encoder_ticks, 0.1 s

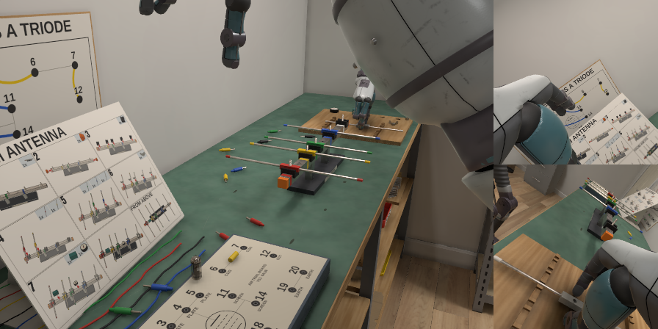R joints 89 68 -94 68 134 -73 -106, 627 -557 36, 0 6 -100, 0 100 6, 15, tips 21 33 153, 23 83 155, 8 54 93. L joints 34 58 28 114 69 -78 1, 625 548 453, 42 -7 -91, -89 16 -42, 119, tips 21 14 152, 30 -130 154, 6 -130 154. Torso joints 509. Base. Camera 286 1056 498, 42 -83 -37, -89 -46 0
3063,2826,979,2816,3577,1214,837,15,21,33,153,23,83,155,8,54,93,2431,2708,2365,3350,2834,1160,2058,119,21,14,152,30,-130,154,6,-130,154,509,0,0,2048

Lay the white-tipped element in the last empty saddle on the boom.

3063,2826,979,2817,3576,1215,838,13,21,35,153,23,81,155,9,54,93,2431,2708,2365,3350,2834,1160,2058,119,21,13,152,30,-130,154,6,-130,154,509,0,0,2048
